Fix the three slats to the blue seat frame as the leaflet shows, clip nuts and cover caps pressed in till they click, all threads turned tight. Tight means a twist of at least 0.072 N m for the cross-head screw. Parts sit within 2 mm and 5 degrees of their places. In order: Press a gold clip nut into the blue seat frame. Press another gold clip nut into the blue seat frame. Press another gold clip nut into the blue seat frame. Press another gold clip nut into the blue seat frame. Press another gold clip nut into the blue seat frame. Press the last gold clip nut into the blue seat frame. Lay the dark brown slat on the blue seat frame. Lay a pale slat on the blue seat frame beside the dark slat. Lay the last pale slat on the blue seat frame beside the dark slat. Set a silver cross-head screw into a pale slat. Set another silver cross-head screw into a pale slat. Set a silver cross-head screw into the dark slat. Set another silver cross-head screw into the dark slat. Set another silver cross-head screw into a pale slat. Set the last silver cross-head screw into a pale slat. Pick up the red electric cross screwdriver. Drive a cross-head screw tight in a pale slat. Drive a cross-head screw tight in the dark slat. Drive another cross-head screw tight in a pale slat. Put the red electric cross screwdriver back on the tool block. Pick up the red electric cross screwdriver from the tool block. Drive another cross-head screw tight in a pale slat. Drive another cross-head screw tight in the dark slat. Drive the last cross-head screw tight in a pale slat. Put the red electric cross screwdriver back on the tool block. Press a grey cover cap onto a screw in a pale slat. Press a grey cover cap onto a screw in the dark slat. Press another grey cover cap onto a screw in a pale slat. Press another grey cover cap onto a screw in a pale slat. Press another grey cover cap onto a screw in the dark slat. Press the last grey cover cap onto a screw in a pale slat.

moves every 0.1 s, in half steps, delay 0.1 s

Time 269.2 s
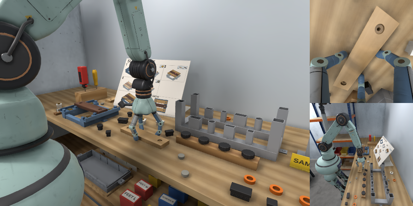C518 R488588416500600500565500576070t500458647i537521646m463521647e468443392

Rt500499500i490494500m499500500
Ri490493500
Rt500510497i492493497m510493497
Rt500530491i478484489m530482488
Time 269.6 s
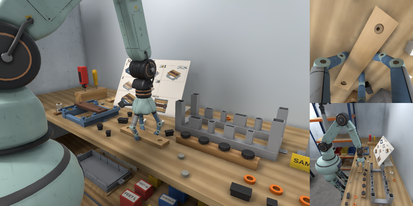C518 R488587416500600500565500576064t500456647i530519647m465521647e468443392

Rt500543481i465477476m543474474
Rt500546477i464473472m537473473
Rt500545478i473474477m526474478
Rt500543479i482475483m516475484
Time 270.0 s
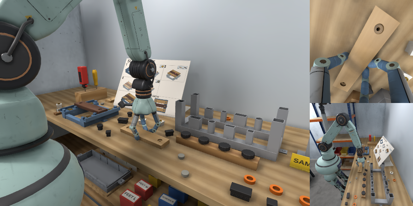C518 R488588416500600500565500576038t500459647i508518639m494519638e468443392

Ri485475484m514475485
hold
hold
R497480501
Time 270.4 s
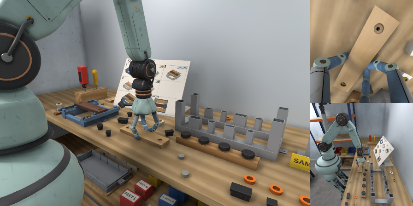C518 R488588416500600500565500576037t500460646i507519639m495519638e468443392

R494456504
R476432512i485473483m514473484
R457418523503500499500
R435424536504498497500
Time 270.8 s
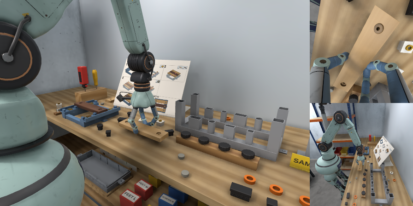C518 R485577418501600500565499576037t500459646i507518639m495519638e459434386

R418440546504498497500
R406464553504498496500
R397480558506498496500i486472483m513472484
R391492561506498496500
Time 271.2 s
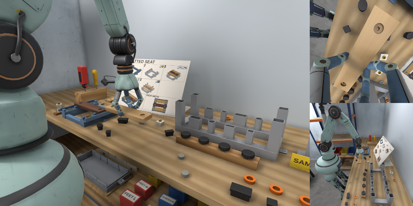C518 R467566428504600504564494577037t500459646i507518639m495519638e445428385

R390498563506500496500
R390502563506500496500
R391502561506498496500i487472484m512472485
R388502562506498496500
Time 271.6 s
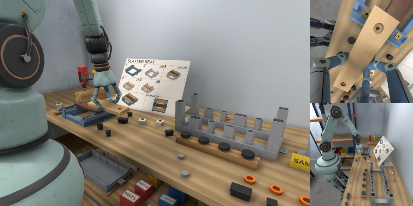C518 R443565442508599508563489577037t500459646i507518639m495518638e434430391

R390500563506498496500
R391502561506498496500
R396504559506498496500
R412512550505498498500
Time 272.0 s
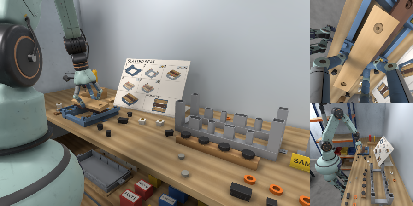C518 R423565454511599511562484577037t500459646i507518639m495518638e424433396

R435520536504498500500
R461530523
R484534514502500501500t500544479i488472485m511472485
R495524506
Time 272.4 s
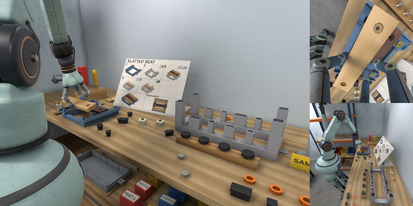C518 R408569462512598514561482577037t500459646i507518639m495518638e416439403

hold
hold
Rm510471486
R500502500503500499500
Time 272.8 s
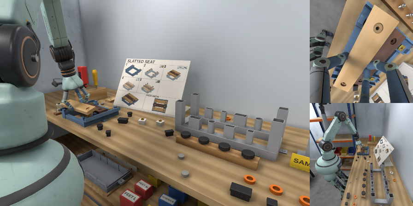C518 R407573463512598514561481577037t500459646i507518639m495518638e415441405

R499510502504502500500
R499516502508504502500i489471485
R503512499
R502506496
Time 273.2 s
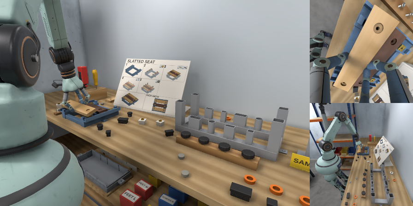C518 R407575464512598518562479575037t500459646i507518639m495518638e415441405

R501504498499500497500
R500508500498500495500i490471486m509471486
R498506499497500496500
R497504496
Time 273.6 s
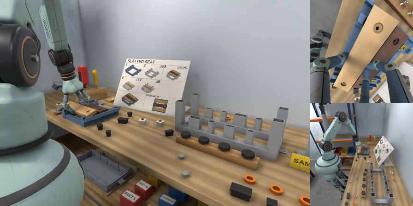C518 R407576463514597518562478575037t500459646i507518639m495518638e414443406

R497502496
R498504499m508470486
hold
hold
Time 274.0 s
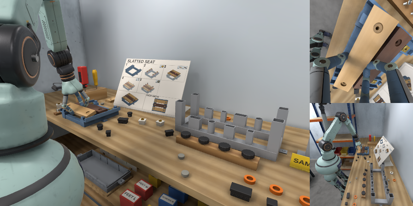C518 R407577463514598517562478575037t500459646i507518639m495518638e414443407

hold
R500500500t500535486i491478490m507477490
Rt500513497i496494497m504494497
Rt500499500i501501500m499500500
R500498500t500497500i502501500m498501500
R500494500t500499500i501500500m499500500
R500492500t500499500i502500500m498500500
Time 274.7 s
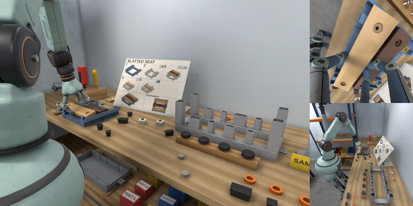C518 R407577463514598517562478575042t500455646i509519640m493519639e414443406

R500492500t500495500i511504503m489503503
R500492500t500497500i520504505m479504506
R500492500t500499500i522503505m477503506
R500492500t500501500i520502504m479503504
